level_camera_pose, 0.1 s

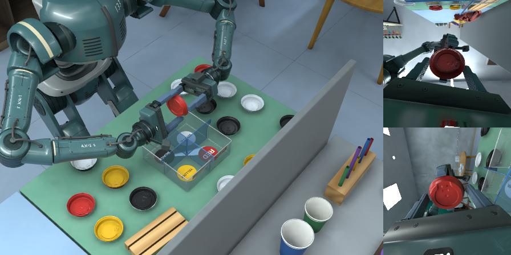R -15 1085 1046, 66 -2 75, 20 97 -16, 92. L -4 1084 1061, -64 0 -76, 74 -26 -62, 83. Base. Camera 2072, 2 75 66, 100 -3 0
R496771512566498575520597484092 L499771515436500424574474438083 B500500500

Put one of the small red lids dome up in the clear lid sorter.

R496771512566498575520597484081 L499771515435500424574474438081
